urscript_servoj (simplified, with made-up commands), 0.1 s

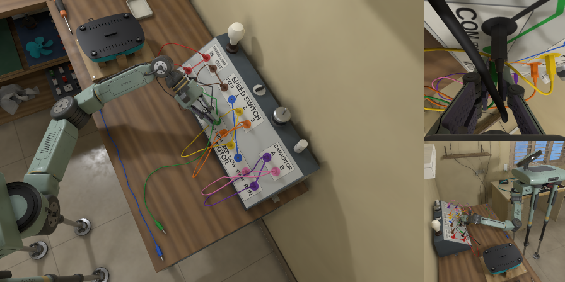R joints -66 76 65 84 -121 -71 -89, 832 78 103, 39 -81 -45, 81 8 57, 13. Torso joints 556. Base. Camera 531 -303 1008, 26 31 -91, 88 -46 10
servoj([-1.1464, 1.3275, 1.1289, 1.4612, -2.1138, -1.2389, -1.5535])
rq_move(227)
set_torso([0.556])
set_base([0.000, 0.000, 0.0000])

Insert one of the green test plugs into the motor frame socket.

servoj([-1.1497, 1.3266, 1.1277, 1.4448, -2.1098, -1.2498, -1.5423])
rq_move(248)
set_base([0.000, 0.000, 0.0004])
